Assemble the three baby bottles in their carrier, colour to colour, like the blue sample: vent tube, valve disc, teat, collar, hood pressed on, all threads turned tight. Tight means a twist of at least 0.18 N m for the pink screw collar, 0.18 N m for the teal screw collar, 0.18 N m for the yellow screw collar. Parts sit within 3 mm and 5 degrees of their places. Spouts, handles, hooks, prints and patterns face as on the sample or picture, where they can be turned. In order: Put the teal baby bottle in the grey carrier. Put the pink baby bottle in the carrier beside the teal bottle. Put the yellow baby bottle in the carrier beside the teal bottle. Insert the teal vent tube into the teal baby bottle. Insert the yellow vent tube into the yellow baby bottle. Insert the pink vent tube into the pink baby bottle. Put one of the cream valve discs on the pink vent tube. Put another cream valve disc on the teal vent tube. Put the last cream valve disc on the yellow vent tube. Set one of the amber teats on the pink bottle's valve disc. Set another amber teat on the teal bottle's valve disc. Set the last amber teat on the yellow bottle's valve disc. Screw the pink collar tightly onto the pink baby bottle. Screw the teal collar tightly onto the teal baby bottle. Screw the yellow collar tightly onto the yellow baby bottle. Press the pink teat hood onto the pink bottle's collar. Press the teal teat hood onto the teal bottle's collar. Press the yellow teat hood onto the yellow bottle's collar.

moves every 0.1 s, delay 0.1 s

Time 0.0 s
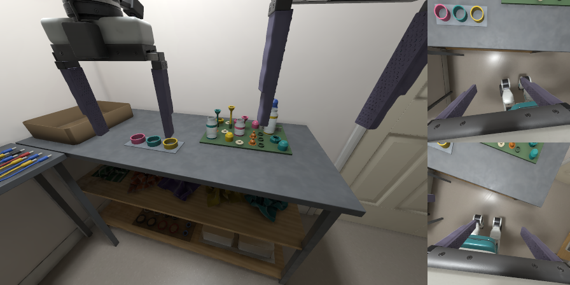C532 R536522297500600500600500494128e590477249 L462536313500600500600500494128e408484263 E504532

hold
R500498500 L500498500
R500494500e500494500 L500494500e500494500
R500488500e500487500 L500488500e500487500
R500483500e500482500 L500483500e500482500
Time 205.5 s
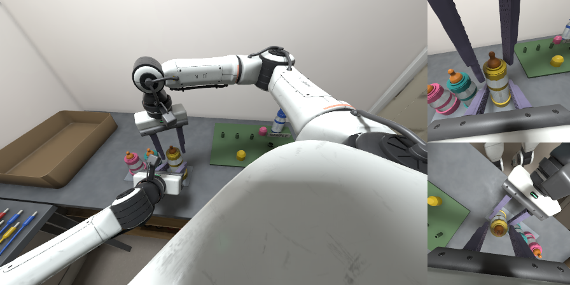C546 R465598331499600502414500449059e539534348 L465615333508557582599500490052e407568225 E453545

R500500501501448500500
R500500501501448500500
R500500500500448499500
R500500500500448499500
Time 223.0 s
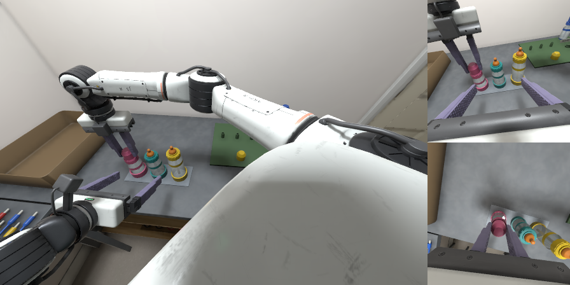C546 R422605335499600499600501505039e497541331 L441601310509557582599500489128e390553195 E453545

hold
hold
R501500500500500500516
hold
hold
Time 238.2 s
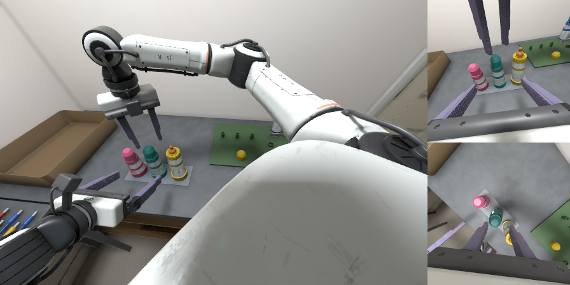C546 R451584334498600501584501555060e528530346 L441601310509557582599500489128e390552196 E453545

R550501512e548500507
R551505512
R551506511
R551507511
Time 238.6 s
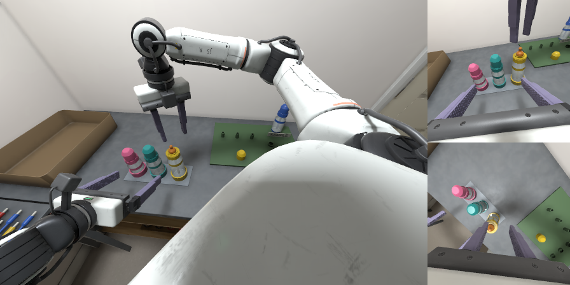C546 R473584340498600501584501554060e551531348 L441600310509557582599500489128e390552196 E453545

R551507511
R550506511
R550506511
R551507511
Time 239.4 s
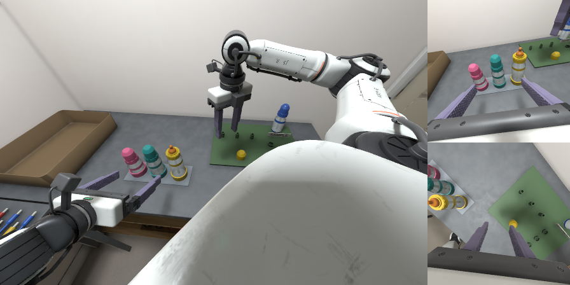C546 R517591350498600501584501555060e593537333 L441600310509557582599500489128e390552196 E453545

R534536508499500499500
R524542506
R515543504500500499500
R507536501
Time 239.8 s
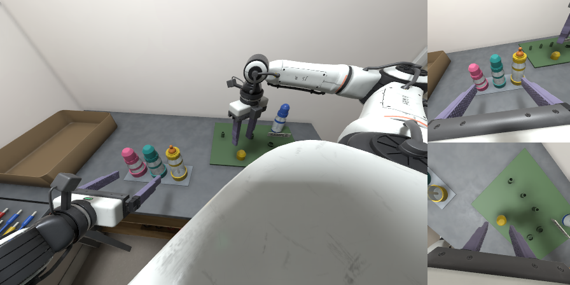C546 R529605353499600500584501555060e600537327 L441600310509557582599500489128e390552196 E453545

R502524500
R500512500
hold
hold
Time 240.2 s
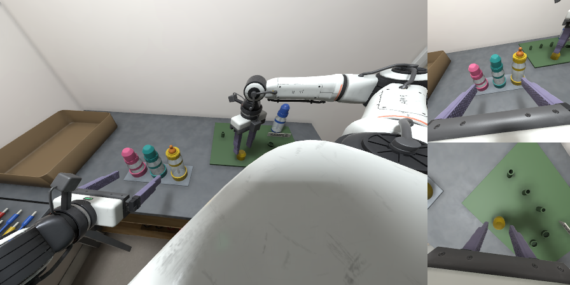C546 R531616353500600500584500555060e601537326 L441600310509557582599500489128e390552196 E453545

hold
hold
R500506500
R501512500501500500500
R501519500
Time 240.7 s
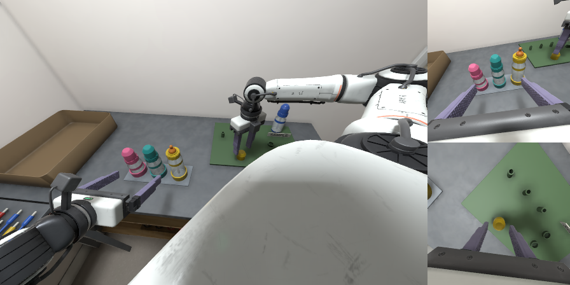C546 R531618353500600500584500555060e601537326 L441600310509557582599500489128e390552196 E453545

R500522500
R499519501
R500514500
hold
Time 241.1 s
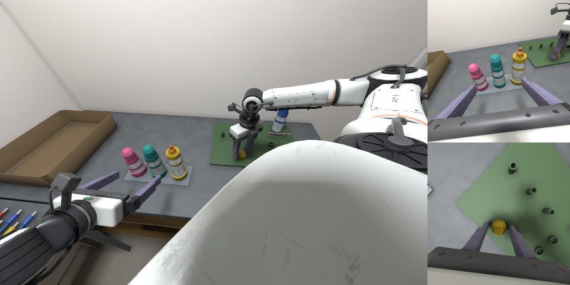C546 R531627353500600501584500555060e599538328 L441600309509557581599500489128e390552196 E453545

hold
R500500500
hold
R500500500500500500470
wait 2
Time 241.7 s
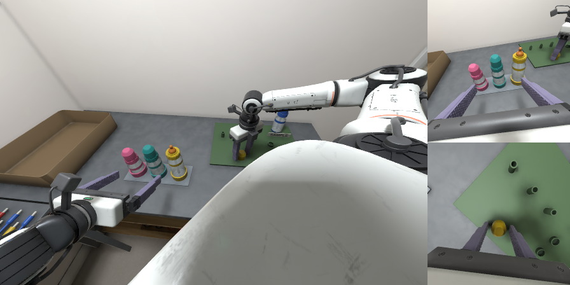C546 R531627353500600501584500555060e599538328 L441600310509557582599500489128e390552196 E453545

hold
hold
hold
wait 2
R500492500
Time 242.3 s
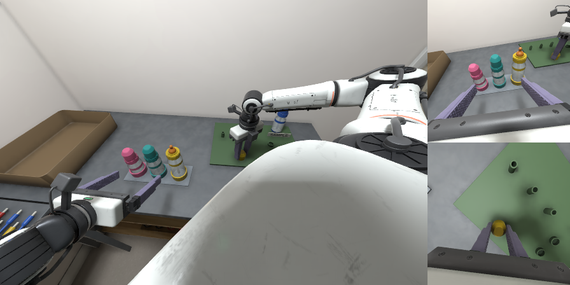C546 R531627353500600501584500555039e599538328 L441600310509557582599500489128e390552196 E453545

R499481500
R496468499
R492460497
R483458494
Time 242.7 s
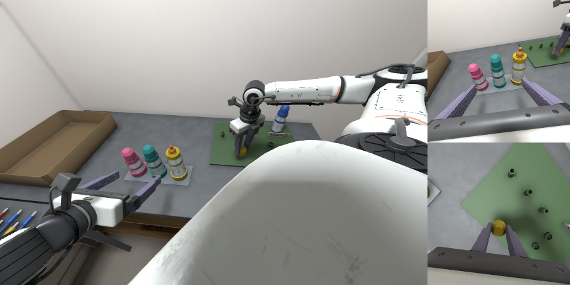C546 R530615353499600501584500555039e600537327 L441600310509557582599500489128e390552196 E453545

R473462491
R464470489
R458477487e466498526 Le500499500
R456480485e462496526
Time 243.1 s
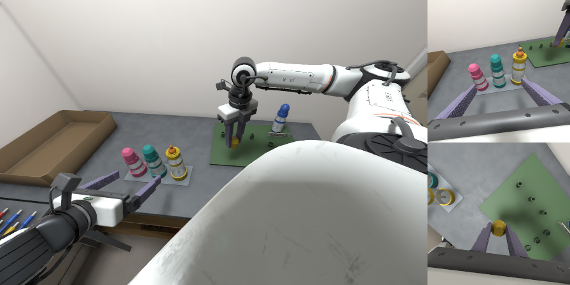C546 R515601348500600501584500555039e589538335 L441601309509557582599500490128e390552196 E453545

R456480485e460495523
R455481485e457494521
R455480486
R456480485
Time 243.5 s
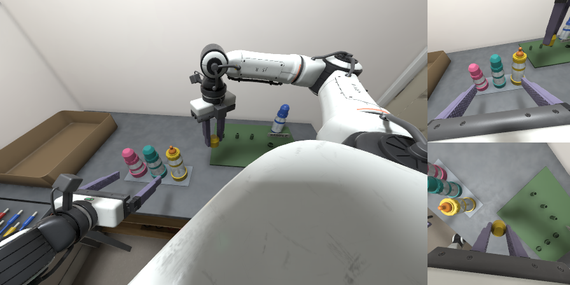C546 R496593341500600501584499555039e570535345 L441601310509557582599500490128e390553196 E453545

R456480485
R456480485
R456480486
R459484487e459488501
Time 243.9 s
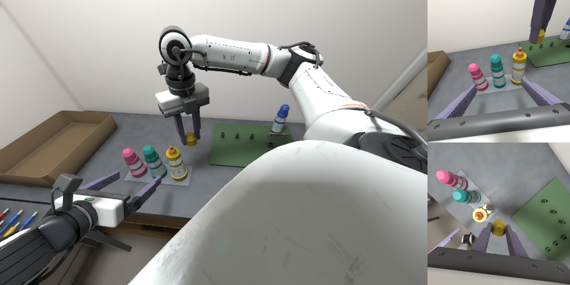C546 R479585335500600501584500555039e554533348 L441601310509557581599500490128e390553196 E453545

R463491488
R475501492500500501500
R487509496
R496508499
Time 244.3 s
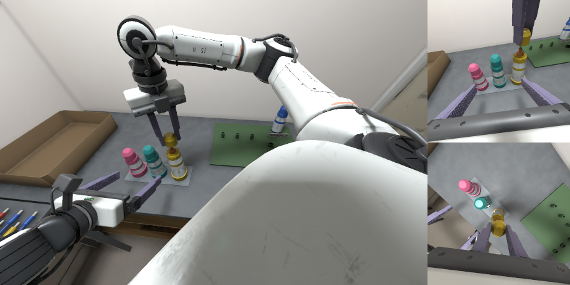C546 R466582331500600501584500555039e538529348 L441601310509557582599500490128e390552196 E453545

hold
hold
R500500500
hold
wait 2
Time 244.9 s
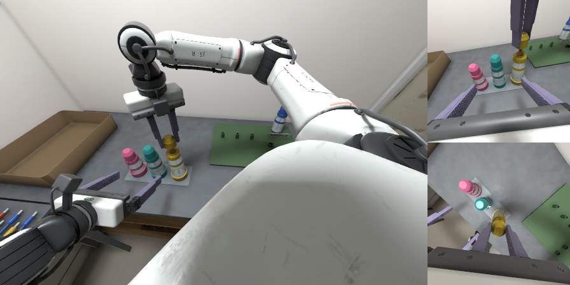C546 R465584331499600501584500555039e537530348 L441601310509557582599500489128e390552196 E453545

R500506500
R500512500
R500516500
R500516500500500501500
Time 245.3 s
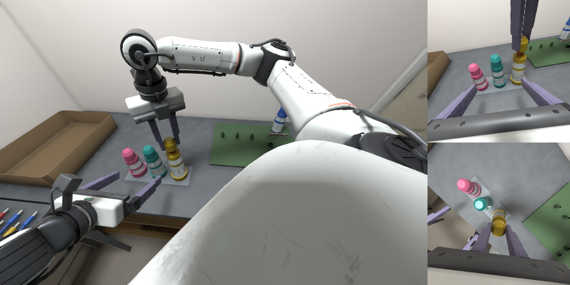C546 R465587330499600501584500555039e537531348 L441601310509557582599500489128e390552196 E453545

R500514500
R500509501
R500505500
hold
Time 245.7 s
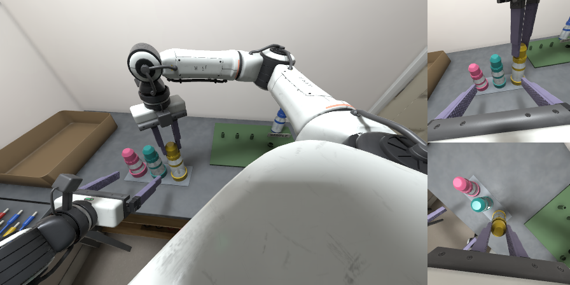C546 R465592331498600501584501555039e538534348 L441601310509557582599500489128e390552196 E453545

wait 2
R500504500
R500507500
R500510500
R501513500
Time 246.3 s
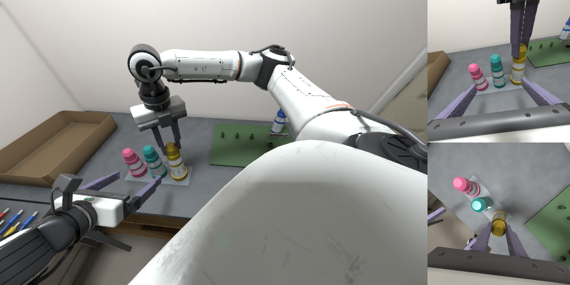C546 R465593331498600501584501555039e538534349 L441601310509557582599500489128e390553196 E453545

R501516500
R500518500
hold
hold
R501512500
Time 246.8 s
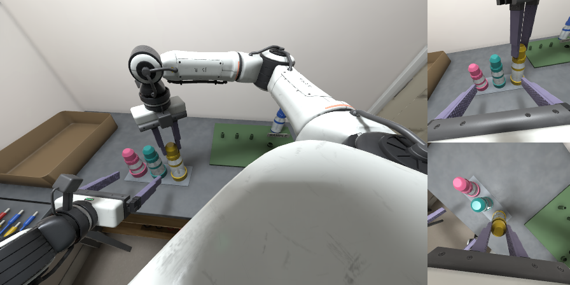C546 R464593331498600501584501555039e538534349 L441601310509557582599500489128e389553196 E453545

R501506500
R500500500
R500495500
R500494499
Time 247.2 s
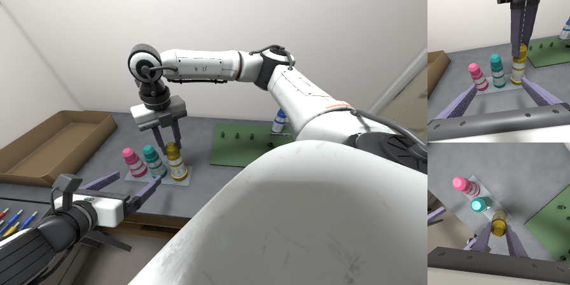C546 R465592331499600501584501555039e538534348 L441601310509557581599500489128e390552196 E453545

hold
hold
R500499500
hold
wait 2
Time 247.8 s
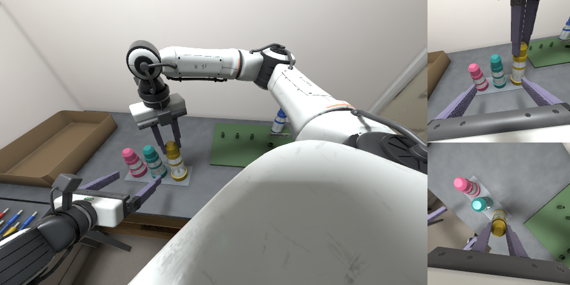C546 R465591331499600501584501555039e538533348 L441601310509557582599500489128e390552196 E453545

R500503500
R500505500
R500504500
hold
hold
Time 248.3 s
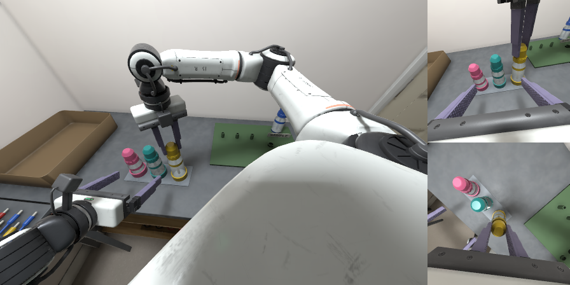C546 R465593331499600501584501555039e538534348 L441601310509557582599500489128e390552196 E453545

R500500500500500500516
hold
hold
hold
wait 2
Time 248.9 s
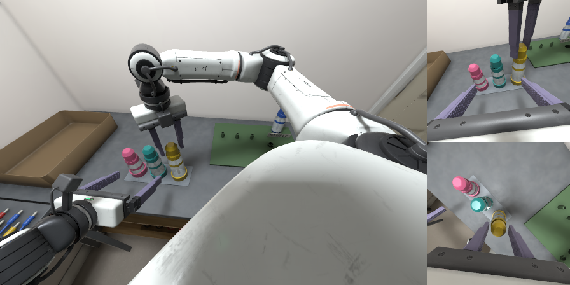C546 R465592331499600501584501555055e538534348 L441601310509557582599500489128e390552196 E453545

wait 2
R500493500500500500511
R500485500
R501479499
R504477497
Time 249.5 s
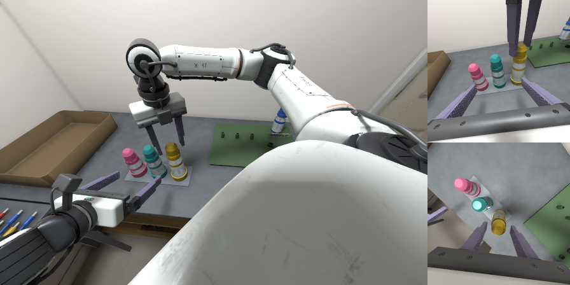C546 R465588331499600501584501555066e538532348 L441601310509557582599500489128e390552196 E453545

R512475490e507486499
R521475484
R526478482
R525482482
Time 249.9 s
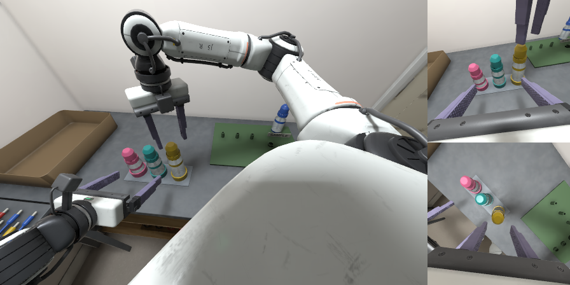C546 R472577326498600501584501555066e543527348 L441601310509557582599500489128e390552196 E453545

R519490486
R512497490
R506500495
hold
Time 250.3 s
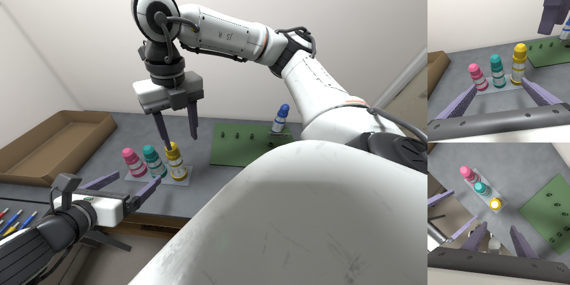C546 R479573320498600501584501555066e547526348 L441601310509557582599500489128e390552196 E453545

hold
hold
hold
hold
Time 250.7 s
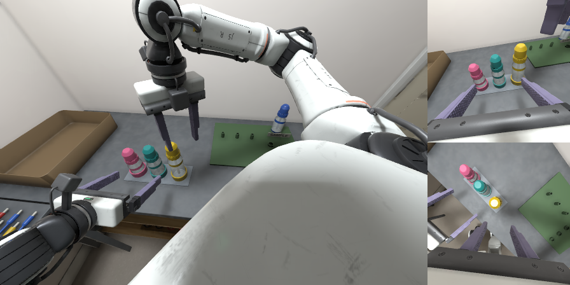C546 R479573320498600501584501555066e547526348 L441601310509557582599500489128e390552196 E453545

hold
hold
hold
hold
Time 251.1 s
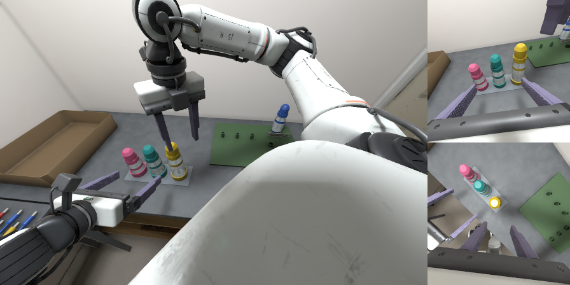C546 R479573320499600501584501555066e547526348 L441601310509557582599500489128e390552196 E453545

done
